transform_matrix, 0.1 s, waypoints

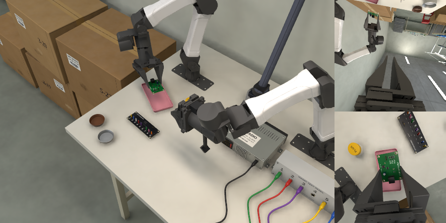R 278 -315 97, 15 35 -93, 93 -38 1, 49. L 413 -78 216, -11 -99 -13, 99 -12 3, 15. Camera 929 387 995, -48 -47 -74, -69 72 -1
right matrix: 0.345 0.926 0.150 0.278 0.859 -0.376 0.348 -0.315 0.379 0.009 -0.926 0.097; gripper: 0.049
left matrix: 0.043 0.993 -0.111 0.413 0.127 -0.116 -0.985 -0.078 -0.991 0.028 -0.131 0.216; gripper: 0.015

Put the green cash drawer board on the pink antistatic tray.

right matrix: 0.382 0.914 0.136 0.249 0.845 -0.405 0.349 -0.332 0.374 -0.018 -0.927 0.049; gripper: 0.039
left matrix: 0.043 0.993 -0.111 0.413 0.127 -0.116 -0.985 -0.078 -0.991 0.028 -0.131 0.215
